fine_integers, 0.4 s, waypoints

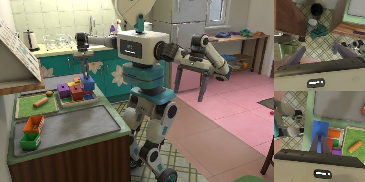R 346 -220 172, 10 24 -96, 94 -33 1, 13. L 225 499 221, 26 0 -97, 0 -100 0, 128. Base. Camera 1091 1087 675, -62 -68 -39, -73 68 -2
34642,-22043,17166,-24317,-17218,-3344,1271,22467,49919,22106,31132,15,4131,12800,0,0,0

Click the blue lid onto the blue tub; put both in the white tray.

33814,-22640,17166,-24258,-17278,-3210,0,22570,49982,22056,31165,17,4068,12800,2,3,4
